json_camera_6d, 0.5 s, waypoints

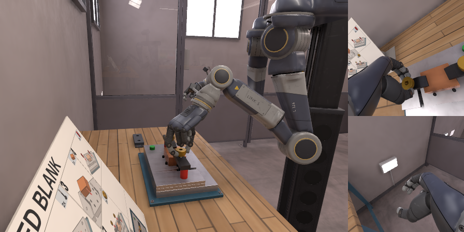R 91 -103 1398, -47 86 -20, -69 -22 69, 42, tips 15 18 124, 24 75 125, 6 75 125, -10 40 66, -21 39 59. L 20 101 678, -1 96 26, 89 -11 44, 25, tips 15 -26 124, 23 -66 125, 7 -65 125, -11 -43 56, -22 -42 51. Base. Camera 1212, 3 -96 -27
{"right": {"position": [0.091, -0.103, 1.398], "rotation": [-0.549, -0.464, -0.695, -0.691, -0.216, 0.690], "gripper": 0.042, "thumb": [0.015, 0.018, 0.124], "index": [0.024, 0.075, 0.125], "middle": [0.006, 0.075, 0.125], "ring": [-0.010, 0.040, 0.066], "little": [-0.021, 0.039, 0.059]}, "left": {"position": [0.020, 0.101, 0.678], "rotation": [-0.452, -0.239, 0.860, 0.892, -0.109, 0.439], "gripper": 0.025, "thumb": [0.015, -0.026, 0.124], "index": [0.023, -0.066, 0.125], "middle": [0.007, -0.065, 0.125], "ring": [-0.011, -0.043, 0.056], "little": [-0.022, -0.042, 0.051]}, "base": [0.000, 0.000, 0.000]}

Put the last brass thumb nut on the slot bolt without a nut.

{"right": {"position": [0.089, -0.103, 1.398], "rotation": [-0.550, -0.464, -0.695, -0.691, -0.215, 0.690], "gripper": 0.042, "thumb": [0.015, 0.018, 0.124], "index": [0.023, 0.076, 0.125], "middle": [0.006, 0.075, 0.125], "ring": [-0.010, 0.040, 0.065], "little": [-0.022, 0.039, 0.059]}, "left": {"position": [0.022, 0.103, 0.681], "rotation": [0.442, -0.221, 0.869, 0.897, 0.139, -0.421], "gripper": 0.010, "thumb": [0.016, -0.040, 0.121], "index": [0.023, -0.060, 0.124], "middle": [0.006, -0.059, 0.123], "ring": [-0.010, -0.041, 0.056], "little": [-0.021, -0.040, 0.053]}, "base": [0.000, 0.000, 0.000]}
